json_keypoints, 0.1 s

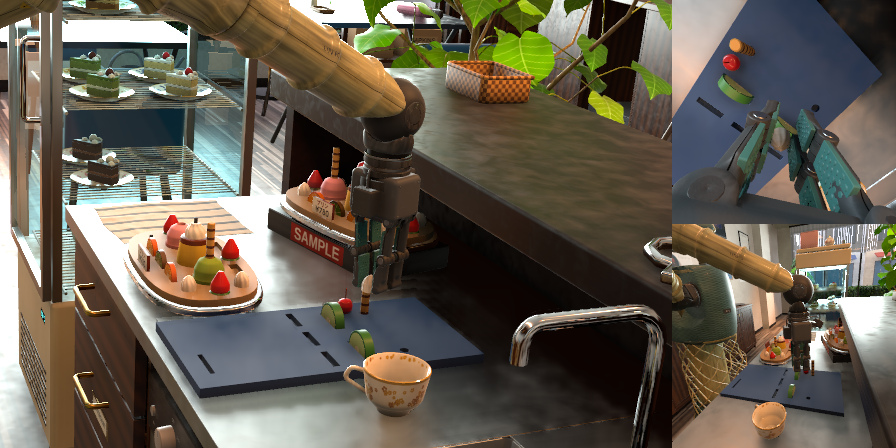R 840 -295 112, 1 0 -100, 60 -80 1, 21. Base. Camera 466 -1687 657, 21 93 -31, 98 -19 8
{"arm": {"points": [839.6, -294.0, 232.3, 828.0, -277.9, 112.1, 852.7, -311.1, 112.4]}, "base": [0.0, 0.0, 0.000]}

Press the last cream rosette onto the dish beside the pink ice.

{"arm": {"points": [814.1, -261.9, 251.7, 803.2, -250.9, 131.7, 824.5, -272.7, 131.6]}}
